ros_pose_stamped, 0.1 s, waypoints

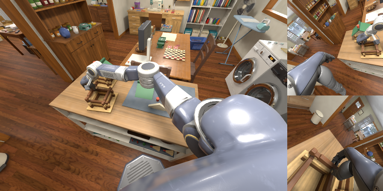R 697 73 129, 18 -7 -98, 58 81 5, 11, tips 15 33 124, 24 59 126, 7 59 125, -10 42 56, -22 41 51. L 465 306 427, 0 0 -100, -100 0 0, 96, tips 15 12 123, 21 -106 124, 4 -106 125, -13 -107 122, -28 -104 102. Base. Head -28 51. Camera 101 -34 646, 55 -30 -78, -47 -88 0
right_pose: {position: {x: 0.6968, y: 0.0727, z: 0.1291}, orientation: {x: 0.306, y: 0.947, z: -0.004, w: 0.099}}
right_gripper: {position: 0.0110}
right_thumb: {thumb_x: 0.0149, thumb_y: 0.0330, thumb_z: 0.1240}
right_index: {index_x: 0.0236, index_y: 0.0588, index_z: 0.1256}
right_middle: {middle_x: 0.0066, middle_y: 0.0592, middle_z: 0.1253}
right_ring: {ring_x: -0.0101, ring_y: 0.0424, ring_z: 0.0562}
right_little: {little_x: -0.0216, little_y: 0.0414, little_z: 0.0513}
left_pose: {position: {x: 0.4652, y: 0.3064, z: 0.4271}, orientation: {x: 0.707, y: -0.707, z: 0.000, w: 0.002}}
left_gripper: {position: 0.0960}
left_thumb: {thumb_x: 0.0151, thumb_y: 0.0120, thumb_z: 0.1231}
left_index: {index_x: 0.0211, index_y: -0.1057, index_z: 0.1242}
left_middle: {middle_x: 0.0040, middle_y: -0.1062, middle_z: 0.1253}
left_ring: {ring_x: -0.0125, ring_y: -0.1069, ring_z: 0.1215}
left_little: {little_x: -0.0281, little_y: -0.1044, little_z: 0.1022}
base: {forward: 0.0000, left: 0.0000, turn_left: 0.000}
head: {pan: -0.493, tilt: 0.895}

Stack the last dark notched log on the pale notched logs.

right_pose: {position: {x: 0.6958, y: 0.0733, z: 0.1131}, orientation: {x: 0.306, y: 0.947, z: -0.005, w: 0.098}}
right_gripper: {position: 0.0000}
right_thumb: {thumb_x: 0.0169, thumb_y: 0.0483, thumb_z: 0.1188}
right_index: {index_x: 0.0220, index_y: 0.0499, index_z: 0.1226}
right_middle: {middle_x: 0.0058, middle_y: 0.0522, middle_z: 0.1224}
right_ring: {ring_x: -0.0096, ring_y: 0.0413, ring_z: 0.0574}
right_little: {little_x: -0.0208, little_y: 0.0402, little_z: 0.0526}
left_pose: {position: {x: 0.4653, y: 0.3062, z: 0.4272}, orientation: {x: 0.707, y: -0.707, z: 0.000, w: 0.001}}
base: {forward: 0.0004, left: 0.0001, turn_left: 0.001}
head: {pan: -0.491, tilt: 0.893}
